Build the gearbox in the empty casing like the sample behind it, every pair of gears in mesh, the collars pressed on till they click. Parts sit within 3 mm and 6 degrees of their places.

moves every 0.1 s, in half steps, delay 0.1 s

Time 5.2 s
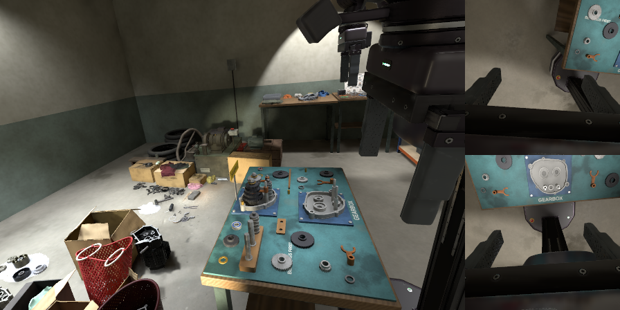C521 R578519418500600500525500597110e632447481 L538536304497599514518487598110e616469305

L525586489521500500500
L520594504521504500500e508572450
L516600522521508499500e501582452
L509606543521512499500e491588457
L503606564521516500500e482592465
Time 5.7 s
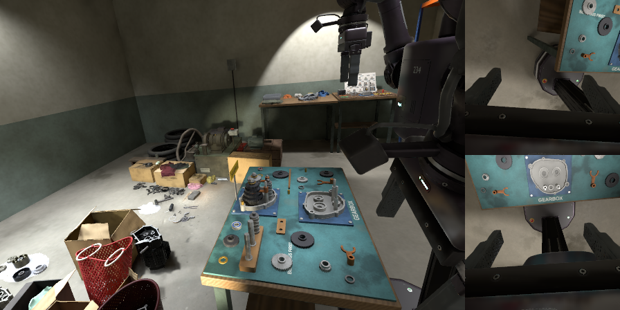C521 R578519418500600500525500597110e631447481 L543563304498594534521467592110e618490291

L498602584521520500500e471594474
L492594603520526502500e457590484
L491584619518532504500e446586493
L490572629515536505500e434580502
L489560637513540506500
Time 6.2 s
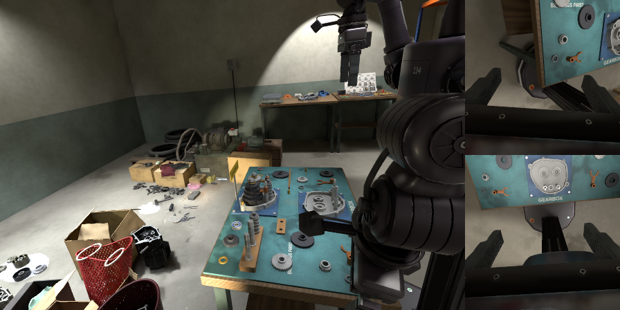C521 R578519418500600500525500597110e632447481 L541589331508586551543451576110e606514288

L494548641508542509500
Re499500496 L500536637505544512500e418544532
L501524628500546513500e415522542
L501516626496550518500e406512552
L506512611492548518500e413500556
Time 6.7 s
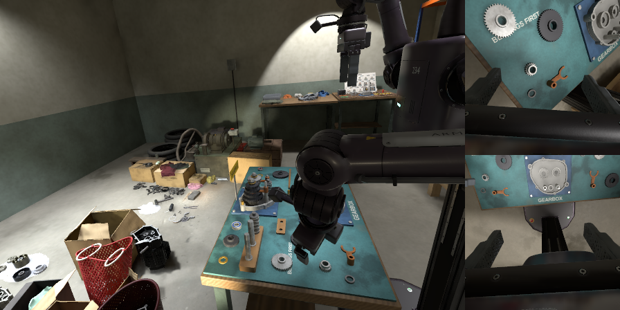C521 R578519418500600500525500597110e632447481 L539601368522585548574454548110e583525297

L508508591490544518500e425486556
L506504573489542522500e432474554
L503502556486540523500e440466554
L501500542484538522500e450462557
L498500533483534520500e454456559
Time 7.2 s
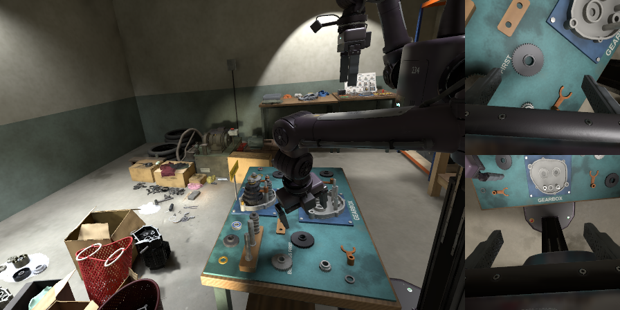C521 R578519418500600500525500597110e631446481 L540603389521593529595474516110e565517312

L493498521481530519500e463456551
L490494511483526520500e473458546
L490494505484524518500e479458546
L489494501484520516500e483462539
L488492498487516515500e489466534
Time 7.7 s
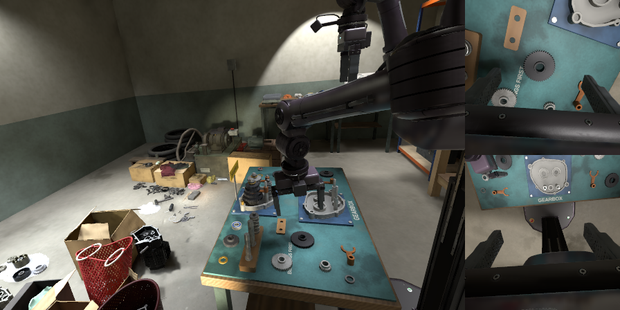C521 R578519418500600500525500597110e632447480 L537602393509599509599492493110e558506325

L488492498490512511500e492474525
L491496495491508510500e494484517
L495496496494506506500e496488513
hold
hold
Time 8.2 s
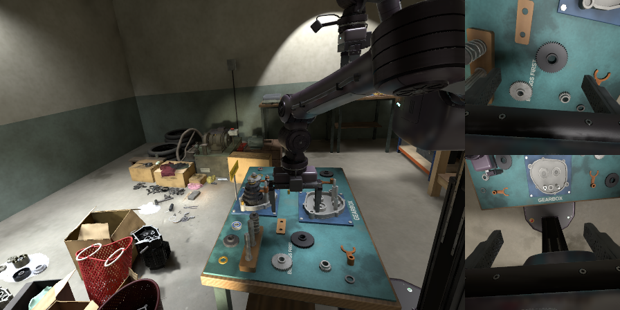C521 R577519418500600500525500597110e632447481 L534601392500600500599500484110e557501329

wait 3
L504496501
L506496502
hold
hold
R494514519500516500460 L491490508499500502460
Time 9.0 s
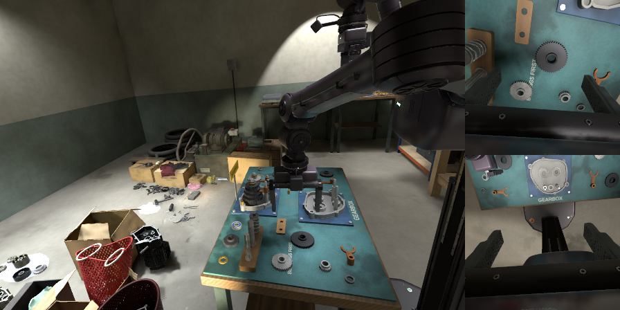C521 R578519418500600500525500597110e632447481 L534601392500600500599500484110e557501329

R484532537500534500460 L477482514499500502460
R477544551500550500460 L454482525500500500460
R473550557500564500500 L435486534e482490555
R473552557500572500500 L424494539500500500460
R475550557500572500460 L420500539499502502463
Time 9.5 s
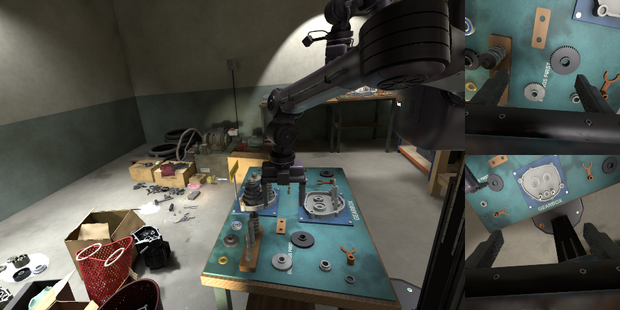C521 R571530430501600500564499577095e623452490 L522598398500600500599500484076e554499339

R476550555500572500460 L421510537
R476550553501572503466 L423518538
R474550555501572503500 L425528537
R474550555500570500500 L428538535
R474550555500570500500 L435552532
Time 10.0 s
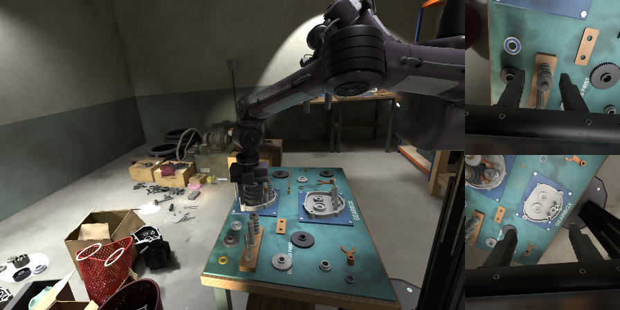C521 R563544445500600500598500518070e615461501 L499603408500600500599500483046e549507362

R474550555500572500500 L448562525
R474550555500572500500 L470562514
R474550555502572501500e481532525 L487552506e507562544
R475550551501572503500e482532524 L498530499
R475550551501572503500e481536525
